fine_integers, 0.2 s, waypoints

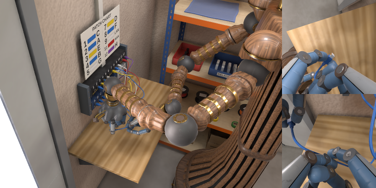R 590 345 175, 74 23 -63, -34 -69 -64, 0, tips 0 11 159, 9 0 178, 0 -25 112, -9 0 178. L 649 430 237, 2 1 -100, 91 42 2, 0, tips 0 -33 116, 18 0 181, -1 8 148, -9 0 179. Base. Camera 266 1226 1254, 22 -72 -66, -94 -34 5
59010,34516,17519,-23129,8181,-9339,0,0,1140,15922,864,-11,17807,7,-2528,11170,-882,45,17805,64855,42952,23675,16897,26354,311,0,0,-3294,11640,1798,1,18056,-85,794,14837,-908,-12,17911,0,0,0

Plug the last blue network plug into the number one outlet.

58737,34535,18504,-23477,9226,-8186,0,0,1240,15922,747,-24,17750,6,-2564,11294,-735,22,17726,64846,42937,23681,16896,26354,310,0,0,-3395,12108,1198,-51,17780,-22,1666,13984,-154,17,17507,6,-2,0
